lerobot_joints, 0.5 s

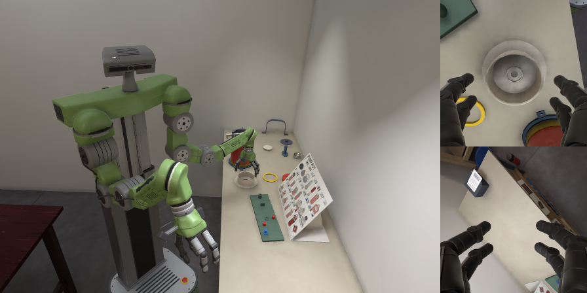R joints 3 22 83 30 123 145 -56, 640 -223 427, 41 -2 -91, -91 7 -41, 64, tips 19 -40 146, 18 40 146, -18 40 146, -18 -40 146. L joints 75 -4 56 53 132 131 73, 199 631 87, 0 0 -100, -96 -27 0, 115, tips 19 65 147, 18 -65 147, -18 -65 147, -18 65 147. Torso joints 716. Base. Camera 1015 -594 1086, -56 66 -49, 75 66 2
{"right_j1.pos": 2.9, "right_j2.pos": 22.1, "right_j3.pos": 83.3, "right_j4.pos": 29.7, "right_j5.pos": 122.8, "right_j6.pos": 144.7, "right_j7.pos": -56.2, "right_grip.pos": 51, "right_thumb_x.pos": 19.0, "right_thumb_y.pos": -39.8, "right_thumb_z.pos": 146.5, "right_index_x.pos": 18.4, "right_index_y.pos": 40.2, "right_index_z.pos": 146.2, "right_middle_x.pos": -18.4, "right_middle_y.pos": 39.8, "right_middle_z.pos": 146.2, "right_ring_x.pos": -18.4, "right_ring_y.pos": -40.1, "right_ring_z.pos": 146.2, "left_j1.pos": 74.9, "left_j2.pos": -3.8, "left_j3.pos": 55.5, "left_j4.pos": 52.6, "left_j5.pos": 132.3, "left_j6.pos": 131.3, "left_j7.pos": 72.7, "left_grip.pos": 91, "left_thumb_x.pos": 18.7, "left_thumb_y.pos": 65.4, "left_thumb_z.pos": 146.6, "left_index_x.pos": 18.4, "left_index_y.pos": -65.2, "left_index_z.pos": 146.8, "left_middle_x.pos": -18.4, "left_middle_y.pos": -65.1, "left_middle_z.pos": 147.1, "left_ring_x.pos": -18.4, "left_ring_y.pos": 65.2, "left_ring_z.pos": 147.1, "t1.pos": 716.4, "forward.pos": 0.0, "left.pos": 0.0, "turn_left.pos": 0.0}

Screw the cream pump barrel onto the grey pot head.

{"right_j1.pos": 2.9, "right_j2.pos": 22.1, "right_j3.pos": 83.3, "right_j4.pos": 29.8, "right_j5.pos": 122.8, "right_j6.pos": 144.7, "right_j7.pos": -56.2, "right_grip.pos": 51, "right_thumb_x.pos": 19.0, "right_thumb_y.pos": -40.0, "right_thumb_z.pos": 146.5, "right_index_x.pos": 18.4, "right_index_y.pos": 39.9, "right_index_z.pos": 146.2, "right_middle_x.pos": -18.4, "right_middle_y.pos": 40.0, "right_middle_z.pos": 146.2, "right_ring_x.pos": -18.4, "right_ring_y.pos": -41.2, "right_ring_z.pos": 146.2, "left_j1.pos": 75.1, "left_j2.pos": -2.5, "left_j3.pos": 49.9, "left_j4.pos": 53.1, "left_j5.pos": 136.2, "left_j6.pos": 125.1, "left_j7.pos": 75.9, "left_grip.pos": 91, "left_thumb_x.pos": 18.6, "left_thumb_y.pos": 65.3, "left_thumb_z.pos": 146.6, "left_index_x.pos": 18.4, "left_index_y.pos": -65.5, "left_index_z.pos": 146.7, "left_middle_x.pos": -18.4, "left_middle_y.pos": -65.4, "left_middle_z.pos": 147.0, "left_ring_x.pos": -18.4, "left_ring_y.pos": 65.5, "left_ring_z.pos": 147.0, "t1.pos": 716.4, "forward.pos": 0.0, "left.pos": -0.1, "turn_left.pos": 0.0}
